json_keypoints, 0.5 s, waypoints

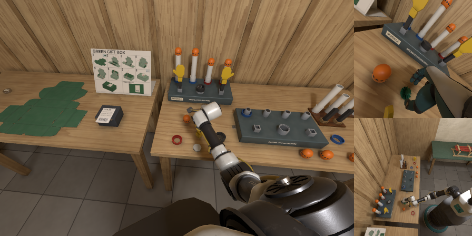R 541 -430 39, 6 -2 -100, 86 -51 6, 45, tips 15 17 124, 24 77 126, 7 77 125, -10 40 66, -21 39 60. Base. Head -25 48. Camera 65 -38 721, 60 -28 -75, -42 -91 0
{"arm": {"points": [533.4, -427.4, 159.0, 512.7, -413.6, 37.2, 568.6, -446.6, 41.4], "thumb": [14.9, 17.1, 124.3], "index": [23.8, 77.3, 125.5], "middle": [6.6, 77.0, 125.3], "ring": [-10.1, 40.4, 65.7], "little": [-21.1, 39.4, 59.7]}, "base": [0.0, 0.0, 0.000], "head": [-0.435, 0.839]}

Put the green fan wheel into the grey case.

{"arm": {"points": [533.2, -426.7, 148.8, 521.0, -417.9, 27.6, 560.2, -441.0, 30.6], "thumb": [15.0, 27.1, 123.9], "index": [23.9, 66.9, 125.6], "middle": [6.6, 67.8, 125.3], "ring": [-10.1, 40.6, 65.7], "little": [-21.6, 39.2, 59.2]}}
